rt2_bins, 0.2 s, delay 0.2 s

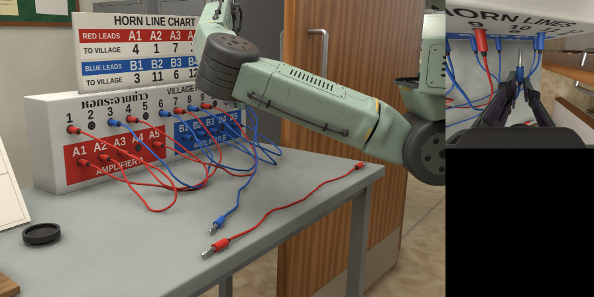R 759 -173 153, 4 -35 -94, -4 -94 35, 12. Base. Camera 31 767 324, 62 -74 -25, -77 -64 -1

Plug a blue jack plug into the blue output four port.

0 130 120 106 128 128 128 255 128 128 128
